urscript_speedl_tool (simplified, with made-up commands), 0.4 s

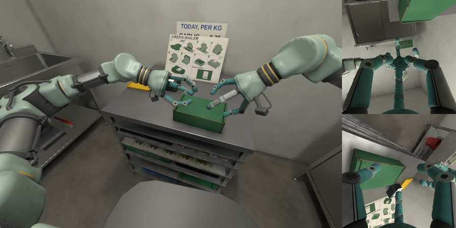R 164 275 364, -60 77 23, -72 -64 27, 90, tips 0 -53 146, 46 27 146, -47 26 146. L 68 242 376, 93 32 -16, 5 33 94, 30, tips 0 23 147, 20 -12 146, -20 -11 146. Base. Head 11 41. Camera 1303, 0 66 75, 100 0 0

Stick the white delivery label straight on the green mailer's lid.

right: speedl(in_tool([0.000, 0.000, 0.000, 0.00, 0.00, 0.00]), a=5)
right: rq_move(92)
right: set_thumb([0.000, 0.000, 0.000])
right: set_index([0.000, 0.000, 0.000])
right: set_middle([0.000, 0.000, 0.000])
left: speedl(in_tool([-0.043, 0.144, 0.038, -0.58, -0.35, 0.79]), a=5)
left: rq_move(200)
left: set_thumb([0.000, 0.000, 0.000])
left: set_index([0.000, 0.000, 0.000])
left: set_middle([0.000, 0.000, 0.000])
set_base([0.000, 0.000, 0.000])
set_head([0.00, 0.00])
